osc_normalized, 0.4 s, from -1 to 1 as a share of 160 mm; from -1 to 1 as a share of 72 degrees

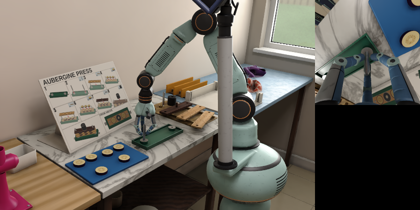R 336 195 62, 0 0 -100, 91 41 0, 18, tips 0 -16 146, 15 8 147, -15 8 146. Base. Camera -595 1218 721, 60 -72 -36, -75 -65 5

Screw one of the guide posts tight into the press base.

[0.000, 0.000, 0.000, 0.001, -0.001, 0.665, 0.72, 0.000, -0.006, 0.000, 0.007, 0.007, 0.000, -0.006, 0.005, -0.002, 0.000, 0.000, 0.000]
